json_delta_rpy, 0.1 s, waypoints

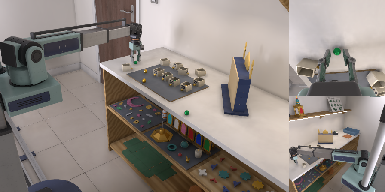R 855 313 31, 0 0 -100, 100 -8 0, 38. Base. Camera -218 -1245 801, 52 70 -49, 81 -59 1

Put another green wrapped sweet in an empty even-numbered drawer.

{"arm": {"position": {"x": 0.0, "y": 0.0, "z": -2.9}, "rotation": {"roll": -0.6, "pitch": -0.2, "yaw": 0.1}, "grip": 0.19}, "base": {"forward": 0.0, "left": -0.3, "turn_left": 0.0}}
